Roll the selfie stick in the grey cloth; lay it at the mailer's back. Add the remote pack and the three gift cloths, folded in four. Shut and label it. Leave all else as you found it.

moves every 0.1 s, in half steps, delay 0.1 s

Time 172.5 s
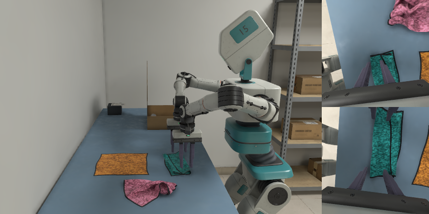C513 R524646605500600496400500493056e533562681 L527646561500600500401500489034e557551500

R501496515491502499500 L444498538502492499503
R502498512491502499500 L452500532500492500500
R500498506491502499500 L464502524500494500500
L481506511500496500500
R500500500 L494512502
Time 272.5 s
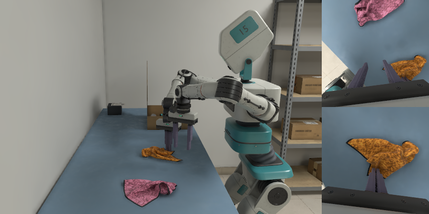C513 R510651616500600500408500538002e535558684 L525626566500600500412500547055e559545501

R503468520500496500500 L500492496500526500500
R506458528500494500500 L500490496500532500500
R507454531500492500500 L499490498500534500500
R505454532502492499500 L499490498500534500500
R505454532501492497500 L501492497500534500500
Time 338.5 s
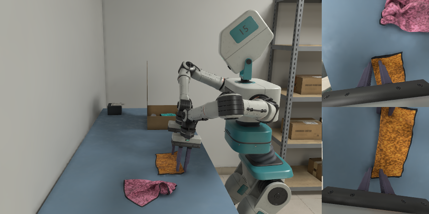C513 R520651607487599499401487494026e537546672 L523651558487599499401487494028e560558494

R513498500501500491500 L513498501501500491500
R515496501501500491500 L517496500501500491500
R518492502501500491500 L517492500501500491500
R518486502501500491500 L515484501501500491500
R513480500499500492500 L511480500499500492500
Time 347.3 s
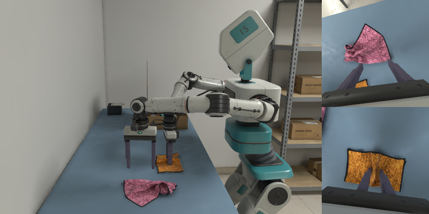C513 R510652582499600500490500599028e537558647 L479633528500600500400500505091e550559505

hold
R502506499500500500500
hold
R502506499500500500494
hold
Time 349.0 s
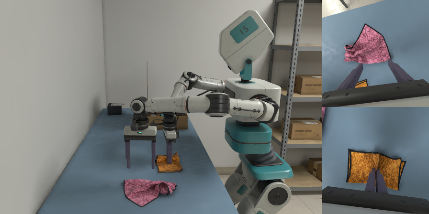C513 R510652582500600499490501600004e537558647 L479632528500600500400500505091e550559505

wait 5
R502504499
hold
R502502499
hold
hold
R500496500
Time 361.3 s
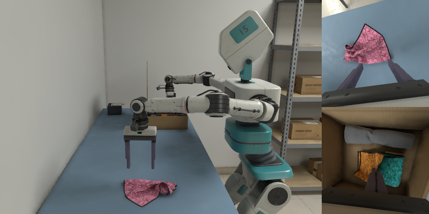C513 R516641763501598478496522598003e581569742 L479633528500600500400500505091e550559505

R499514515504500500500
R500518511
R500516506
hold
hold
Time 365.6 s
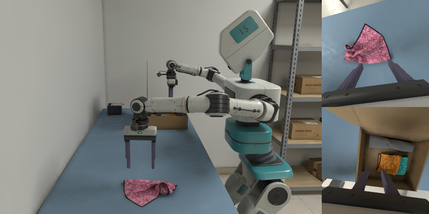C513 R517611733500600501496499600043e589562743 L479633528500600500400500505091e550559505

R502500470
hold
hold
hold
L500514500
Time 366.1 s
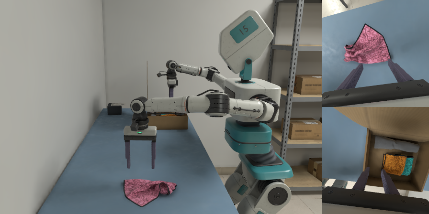C513 R517611729500600500496500600043e589562743 L479633528500600500400500505091e550559505

R500500500 L499530498
L499546498
L499552498
L500550500
L500542500
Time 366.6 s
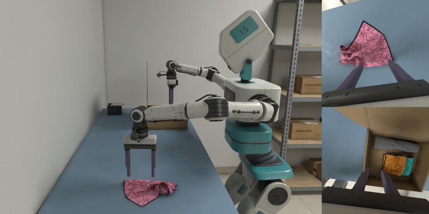C513 R517611729500600500496500600043e589562743 L479644528500600500400500505091e549564505

L500536500
L500530500
L500522500
L500516500
L500510500500500500497
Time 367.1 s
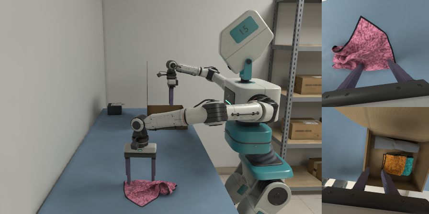C513 R517611729500600500496500600043e589562743 L479652528500600500400500505091e548568505

L500506500
hold
hold
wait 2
R498500490500496500500 L503506509500502500500
R499500479500490500503 L506506523500502500503
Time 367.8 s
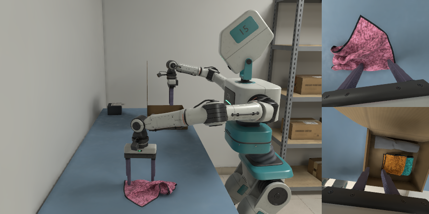C513 R517611728500600500495500600043e588562743 L479652529500600500400500505088e548568505

R501500468500484500500 L509506537500502500500e496490508
R500500460500480500500 L509506548500504500500
R499502456500478500500 L510506552500504500500
R499504456499478498500 L510506552500504500497
R499502458499478498500 L511506553500504500500
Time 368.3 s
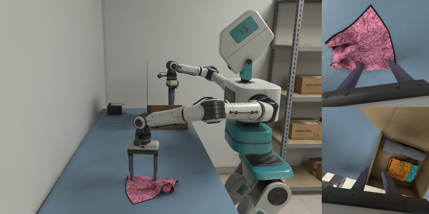C513 R517612717500600501476500597046e586560742 L481652541500600500400500508091e546565509

R499502458498476501500 L511506553502504499500
R499504458498476501500 L511506553502504499496
R497504458500478500503 L513506553500504500508
R496504459500478500500e486484490 L513506553500504500500
R496504459498478501500 L511506553502504499500
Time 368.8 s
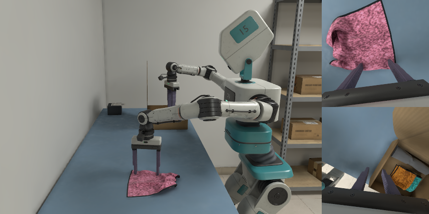C513 R517613706500600500455500589049e582557740 L484652555500600500401500512088e544564513

R496504461500478500500 L511506553502504499500
R496506461500478500500 L511506553500504500500
R496506461499478498500 L512506551500504500500
R494506462497476499500 L512506551500504500500
R490506461498476501500 L511506553500504500500
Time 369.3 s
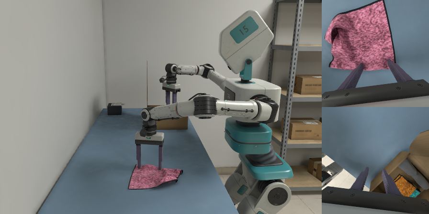C513 R516614695500600500436500577049e577555737 L487652569500600500401500515089e541564520

R486508462500476500503 L511506553500506500500
R484510463500474500500 L511506553502506499500
R480512463500474500500 L513506553502504499500
R478512463500474500500 L513506553500504500500e491496533
R476514464498476501500 L510506552500506500500e492494535
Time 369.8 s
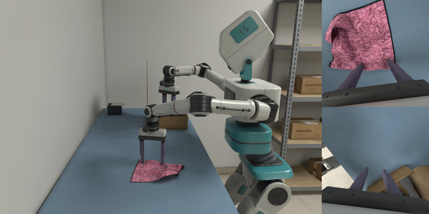C513 R511617684501600501419500559052e568553732 L490652583500600500402500520089e538564529

R472516464498476501500 L510506552
R468518465500474500500 L511506553502504499500
R468518465500474500500 L511506553502506499500
R466516466499474503500e467496469 L513506553500504500500
R464518466499474503500e467498468 L513506553500504500500
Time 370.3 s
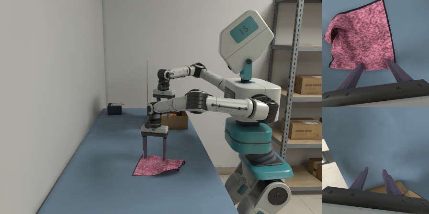C513 R502621674500600500407500537052e559552724 L493652597500600500403500524089e536564539

R464518466500476500500e467502468 L510506552500504500500
R471516472500482500500e473504472 L509506541500504500500
R480512482500486500500 L507506530
R490506491 L506506517502502499500
hold
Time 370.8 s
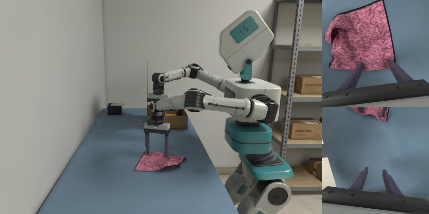C513 R496625668501600500402501522052e552553717 L495652606500600500404500527089e535564546

R498500501
hold
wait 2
R499502496 L501498502
R497502491500498500500 L501486502
R496502482 L500472500
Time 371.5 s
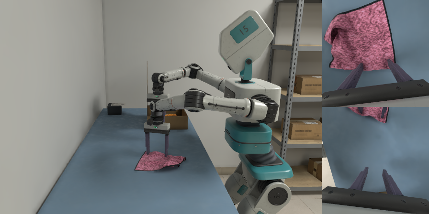C513 R495625667500600500402500522052e551553716 L495651607500600500404500527089e535564546

R497504474500498500500 L499462496500498500494
R494506462500496500500 L498460490500494500496
R492506454 L500462477500488500492
R492506443500498500500 L499460456500482500500
R492508433498496501500 L495460436500480500500
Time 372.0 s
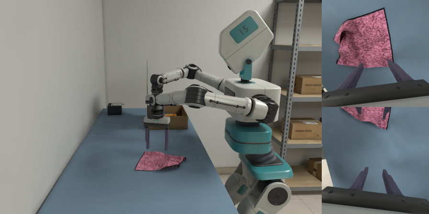C513 R494626658501600500402501520052e546553709 L495641603500600500402500521089e537558540

R492510426 L496466425500482500500
R490510427501498502500e472496442 L499474422499482498500
R492512426501496502500 L501482427499478498492
R493512430 L502490435500478500500
R492514433500496500500 L501494440497478499492
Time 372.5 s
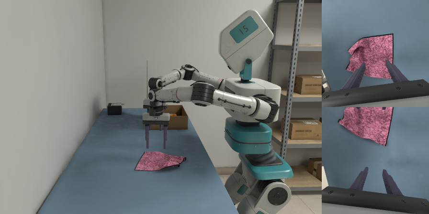C513 R492629637500600501401500516052e538553693 L494633583500600501400500501073e542553524

R493514434 L501496444497478499500
R495512446498496501500 L502498454500480500492
R496508461 L503498467500486500500
R497506480 L501498485500494500497
hold
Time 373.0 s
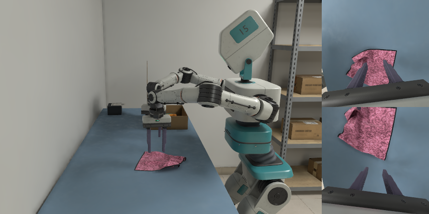C513 R490632623500600500401500513052e535556682 L494632570500600500401500484054e546552516

R500500500 L500502500
hold
hold
hold
L496506495500502500508
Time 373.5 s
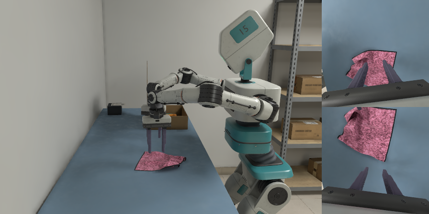C513 R490632623500600500401500514052e535556682 L494633570500600500401500484054e546552516

L492514490500506500524
L488524485500508500500
L485530482500510500536
L486530484500512500500
L489530487500514500511
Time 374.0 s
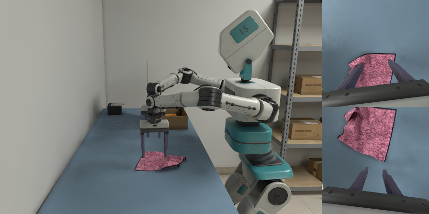C513 R490632623500600500401500513052e535556682 L491639566500600500400500493094e545556515

L492530490500512500500
L496530495500510500500
L497530499
L500530500498502501500
L500528500500502500500
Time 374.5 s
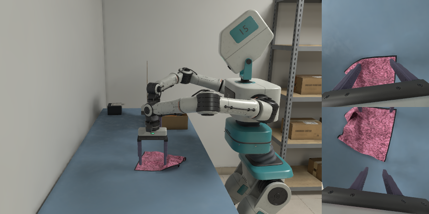C513 R490632623500600500401500514052e535556682 L490648565500600500400500500105e543561516

L500524500
L502520499
L500516500
L500510500
L500506500
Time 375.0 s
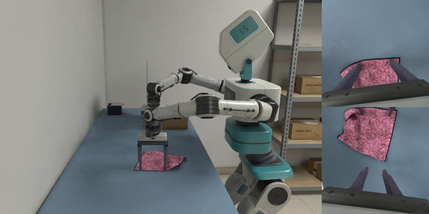C513 R490632623500600500401500514052e535556682 L490652565500600500400500501105e543563516

hold
hold
L502506495
L502506489
L503506480
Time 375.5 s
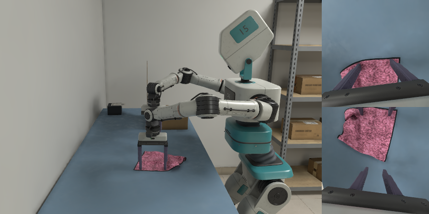C513 R490632623500600500401500514052e535556682 L490652564500600501400500501105e543563515

L505506473
L506506470
L507506466
L506506464
L506506464
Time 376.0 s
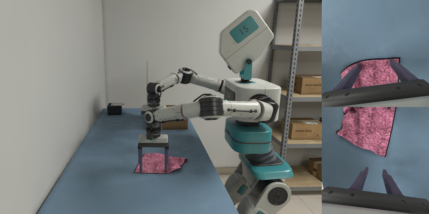C513 R490632623500600500401500514052e535556682 L491652556500600501400500501105e546563509

L508506463e514496480
L507506461e516494479
L508506463
L508506463
L507506461
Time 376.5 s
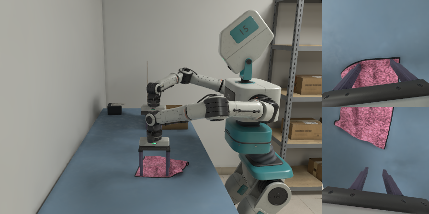C513 R490632623500600500401500514052e535556682 L493652547500600501400500501105e550562504

L507506461
L508506463
L508506463
L506506464
L507506466
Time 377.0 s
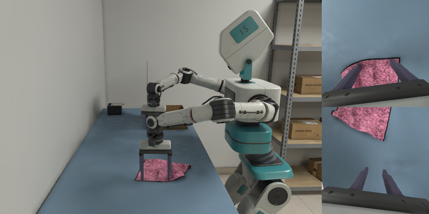C513 R490632623500600500401500514052e535556682 L494652538500600501400500501105e554563498

L507506468
L506506470
L506506475
L504506482
L502506489
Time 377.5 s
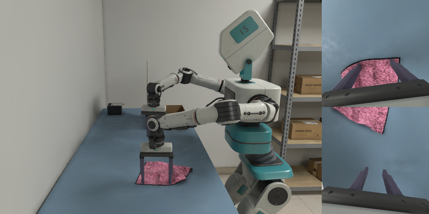C513 R490632623500600500401500514052e535556682 L495652531500600501400500501105e558563495

hold
hold
hold
R503500490 L503502497
R508500480 L503496497
R514500467 L501486497
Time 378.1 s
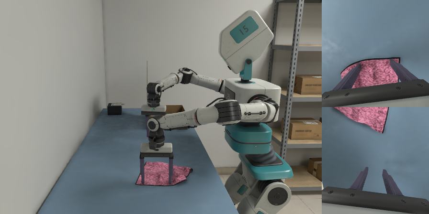C513 R491632621500600500401500514052e535556681 L495652531500600500400500501105e558563494

R518500457 L500476500500502500497
R523500451 L501472502500502500497
R524500451 L501474502
R526502448e501490461 L503474501500502500492
R527504445e502490459 L504474500500506500500
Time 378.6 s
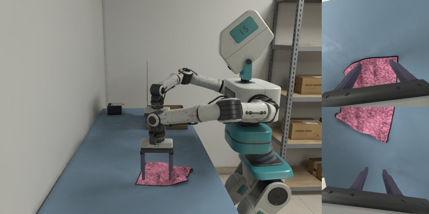C513 R496633609500600500401500514052e534555672 L496646531500600500400500502094e559561494

R531504444e500500460 L509474501500506500492
R534506441 L513474501500506500500
R535508440 L516472503500506500492
R535508440 L518472502500506500500
R528506449 L515478501500504500492
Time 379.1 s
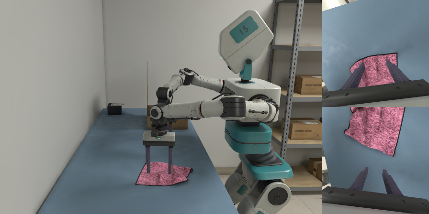C513 R505634593500600500401500514052e535555659 L499638531500600500400500508078e563558492

R520504463 L511486502500504500500
R510504481 L507494502499502498492
R502502495
L500500500500500500492
hold
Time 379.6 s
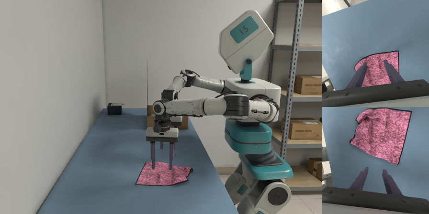C513 R509635586500600500401500514052e535556655 L501635531500600500400500510054e564557491

B501500500
B509500500
B521500500
B528500500
B524500500
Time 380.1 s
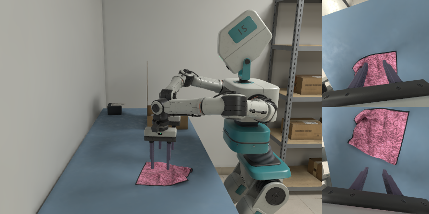C513 R503635586500600500401500513052e528556655 L495635531500600500401500510054e556557491

hold
L504496500
hold
hold
hold
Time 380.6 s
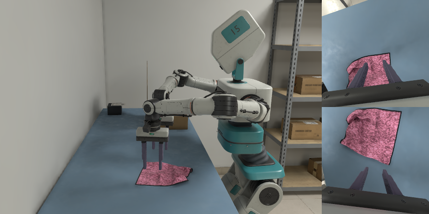C513 R499635586500600500401500513052e525556655 L491635531500600500401500510054e554557491

hold
R496504495 L498504501
R491512488 L492512503500502500497
R487520483 L486520503500504500497
R484522480500502500500 L484522504
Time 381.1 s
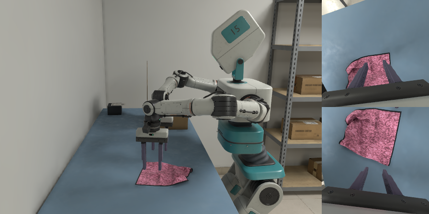C513 R497637584500600500401500514052e525558652 L490637531500600500401500511054e552558492

R484524478 L484524504500502500500
R483524476501500502497 L484524504500504500500
R483524476 L484524502
R483522476498502501496 L484522502499504503497
R487520481 L486520503
